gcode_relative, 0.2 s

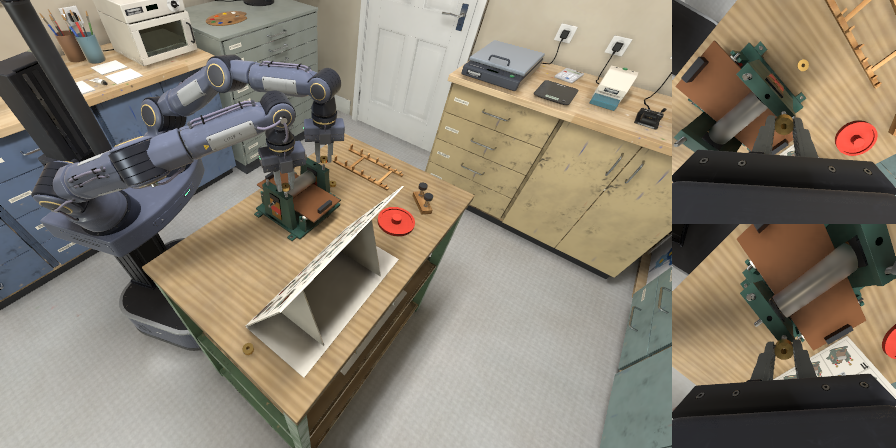R 594 9 176, 0 0 -100, 78 62 0, 23. L 655 162 177, 0 1 -100, 92 39 0, 23. Base. Camera 914 -609 777, -18 65 -74, 95 30 4

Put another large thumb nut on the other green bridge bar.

T1 G91 G1 X-0.4 Y0.2 Z-1.9 A0.0 B0.0 C0.0 S13.3
T2 G91 G1 X0.1 Y-0.6 Z-1.8 A0.0 B0.0 C0.0 S13.3
